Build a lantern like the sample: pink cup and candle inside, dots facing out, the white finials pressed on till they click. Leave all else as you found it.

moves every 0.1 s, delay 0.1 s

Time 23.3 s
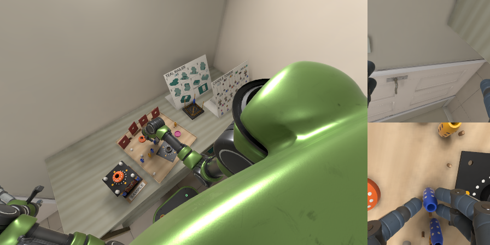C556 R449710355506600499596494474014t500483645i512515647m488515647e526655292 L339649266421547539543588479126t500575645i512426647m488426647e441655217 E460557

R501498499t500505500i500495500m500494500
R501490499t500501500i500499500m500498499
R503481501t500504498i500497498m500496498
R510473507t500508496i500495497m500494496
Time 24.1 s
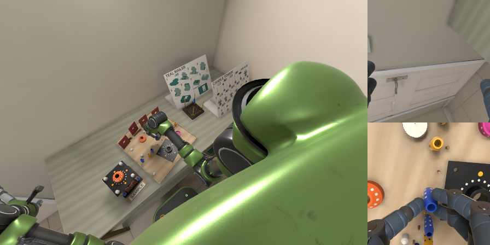C556 R453701358506600499596494474007t500487645i512512646m488512647e527655292 L339649266421547539543588479126t500575645i512426647m488426647e441655217 E460557

R548477538
R548479539
R548480540
R548481540500500499500
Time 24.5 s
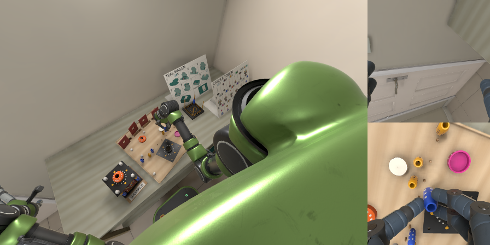C556 R468693371506600499596494474007t500487645i512512646m488511647e527654296 L339649266421547539543588479126t500575645i512426647m488426647e441655217 E460557

R549481539
R549481539
R549481539500500499500
R548481539
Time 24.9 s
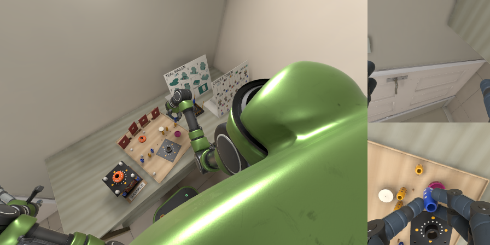C556 R488685386506600499596493474007t500487645i512512646m488511647e528653304 L339649266421547539543588479126t500575645i512426647m488426647e441655217 E460557

R548481539
R548481539500500499500
R548481539
R548481539
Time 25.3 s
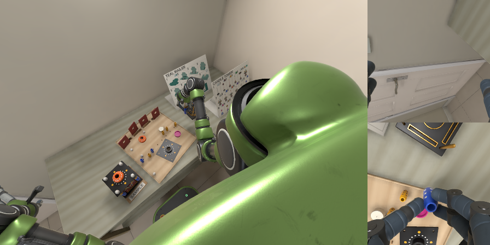C556 R502679399507600498596493474007t500487645i512512646m488511647e530649316 L339649266421547539543588479126t500575645i512426647m488426647e441655217 E460557

R549482539500500499500
R549485539
R548489539500500499500
R545498535
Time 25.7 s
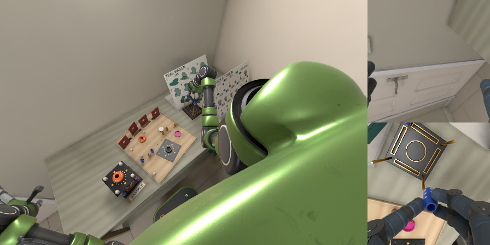C556 R519673413507600498596492474007t500487645i512512646m488511647e535643329 L339649266421547539543588479126t500575645i512426647m488426647e441655217 E460557

R539506530
R527513520
R515515511
R505511503
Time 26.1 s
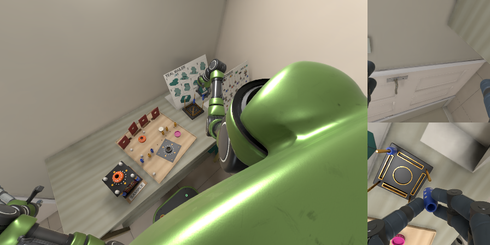C556 R535674426508600497596492474007t500487645i512512646m488511647e540637339 L339649266421547539543588479126t500575645i512426647m488426647e440655217 E460557

R501504500
hold
hold
hold
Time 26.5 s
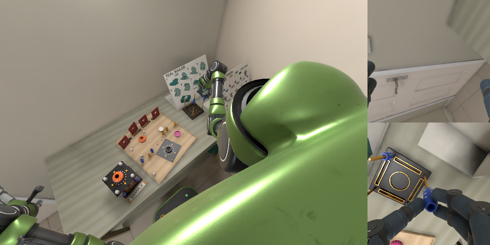C556 R537677427508600498596492474007t500487645i512512646m488511647e541636339 L339649266421547538543588479126t500575645i512426647m488426647e440655217 E460557

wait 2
R499499498
hold
R499498498
hold
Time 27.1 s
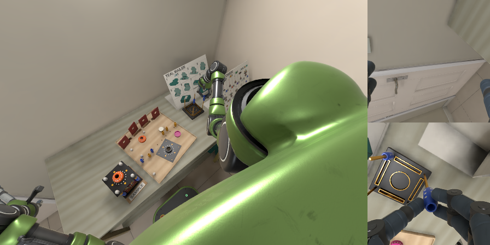C556 R537677427508600498596491474007t500487645i512512646m488511647e541636339 L339649266421547538543588479126t500575645i512426647m488426647e440655217 E460557

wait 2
R500501498500500501500
R500502498501500502500
R500505498
R500507498
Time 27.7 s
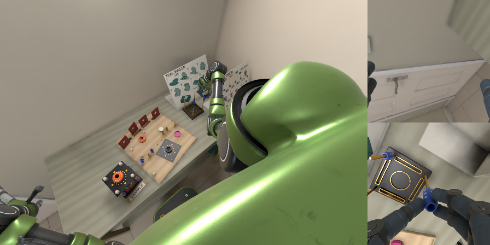C556 R537677427507600498596492474007t500487645i512512646m488511647e541637339 L339649266421547538543588479126t500575645i512426647m488426647e440655217 E460557

R500510498
R500513498
R500520499
R500528499
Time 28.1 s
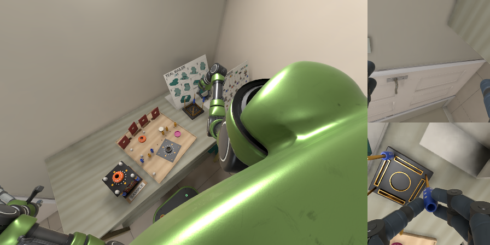C556 R537680427507600499596493474007t500487645i512512646m488511647e541637338 L339649266421547538543588479126t500575645i512426647m488426647e440655217 E460557

R500536499
R500540498
R500542498
R500541498
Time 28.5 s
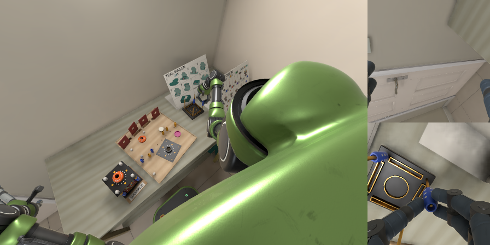C556 R537693427506600498596493474007t500487645i512512646m488511647e541638337 L339649266421547538543588479126t500575645i512426647m488426647e440655217 E460557

R500534499
R500525499
R500514499
hold
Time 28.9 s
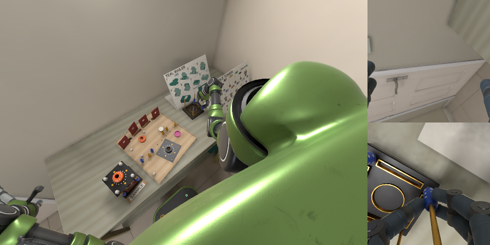C556 R537706427507600498596493474007t500487645i512512646m488511647e541637338 L339649266421547538543588479126t500575645i512426647m488426647e440655217 E460557

hold
hold
Rt500506498i500495498m500495498
R500498499t500502499i500498499m500498499
R500497499t500499500i500501500m500501500
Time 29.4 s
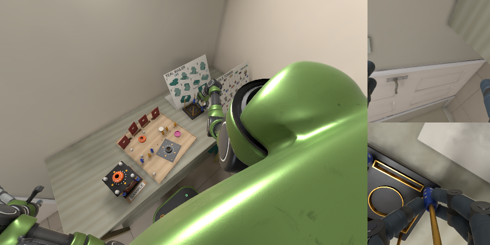C556 R537708427507600499596493474007t500487645i512512646m488511647e541637338 L339649266421547538543588479126t500575645i512426647m488426647e440655217 E460557

R500495499t500498500i500502500m500502500
R500488499t500497500i500503500m500503500
R500478499t500496500i500504500m500504500
R500464499t500495500i500506500m500506500
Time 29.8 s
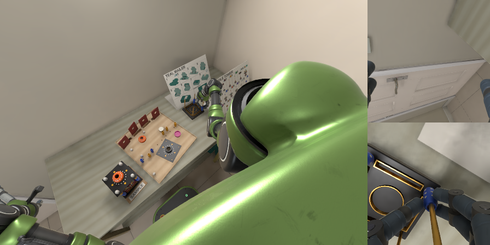C556 R537706427507600499596493474012t500485645i512514646m488514647e541638338 L339649266421547538543588479126t500575645i512426647m488426647e440655217 E460557

R500452498i500504500
R496443494
R490442489i500501500
R479450478
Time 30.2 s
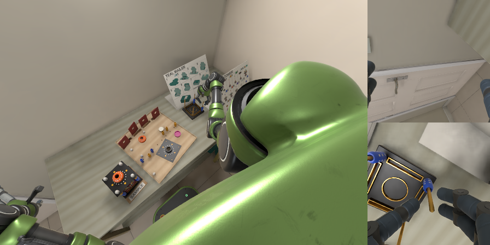C556 R536691427507600499596493474022t500480645i512519646m488519647e541638336 L339649266421547538543588479126t500575645i512426647m488426647e440655217 E460557

R469462469499499500500
R460477460
R455490455499498500500
R454501453
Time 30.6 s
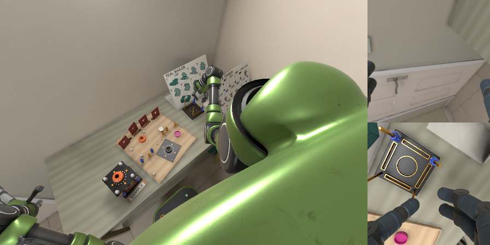C556 R527677418507600499596493475023t500480645i512519646m488520647e537643330 L339649266421547538543588479126t500575645i512426647m488426647e440655217 E460557

R454507454
R454511455500499501500
R454512454
R454513454500498501500
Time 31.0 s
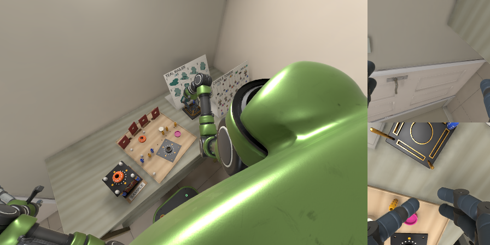C556 R510678402507600499597493476023t500480645i512519646m488520647e532649317 L339649266421547538543588479126t500575645i512426647m488426647e441655217 E460557

R455513454
R455513455
R455513455500499500500
R455512455500498500500
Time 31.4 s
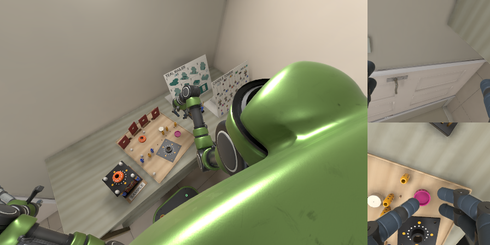C556 R494683386506600499597494478023t500480645i512519646m488520647e529653303 L339649266421547538543588479126t500575645i512426647m488426647e441655217 E460557

R454512455
R455512455
R455513455499499501500
R455513454
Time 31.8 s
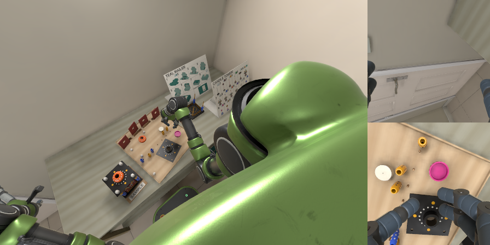C556 R480687372507600500598493479023t500480645i512519646m488520647e529655293 L339649266421547538543588479126t500575645i512426647m488426647e441655217 E460557

R455513455500498501500
R455515455
R456516456
R459518458499499501500
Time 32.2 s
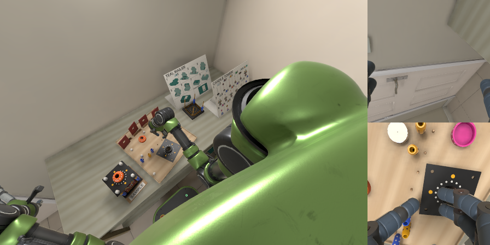C556 R463692356507600499598493481023t500480645i512519646m488520647e530655288 L339649266421547538543588479126t500575645i512426647m488426647e441655217 E460557

R464519463
R474519474
R484516484
R494510492
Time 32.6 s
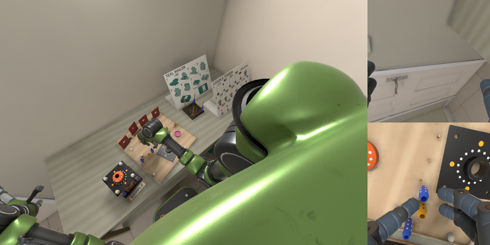C556 R448699341507600499598493482023t500480645i512519646m488520647e530655287 L339649266421547538543588479126t500575645i512426647m488426647e441655217 E460557

hold
R501501499
hold
hold
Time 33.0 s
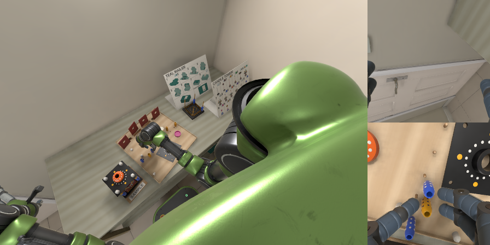C556 R446702339506600499598494482023t500480645i512519646m488520647e530655287 L339649266421547539543588479126t500575645i512426647m488426647e441655217 E460557

hold
hold
R502500501
hold
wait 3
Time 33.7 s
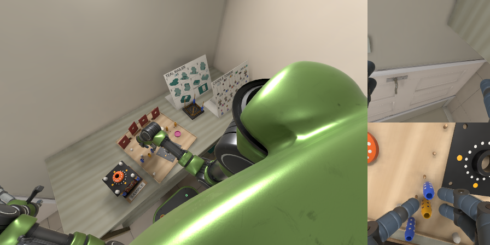C556 R446702340506600499598494482023t500480645i512519646m488520647e530655287 L339649266421547539543588479126t500575645i512426647m488426647e441655217 E460557

R500508499
R500517499501499500500
R501522498
R501519499
R501512499
